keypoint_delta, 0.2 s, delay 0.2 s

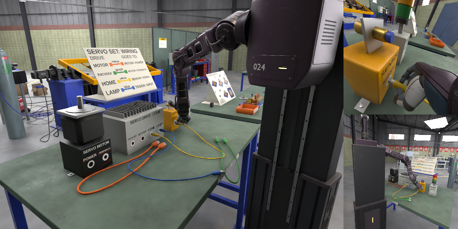R 39 427 1204, -38 89 24, 59 4 80, 5, tips 13 26 90, 15 50 92, 6 37 52, -9 35 47, -18 35 43. Base. Camera 471, 0 29 96, 100 1 0

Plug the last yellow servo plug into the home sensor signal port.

R487499505503500506497499498t504522487i505479485m500500500r500500500l500499501 B500500500
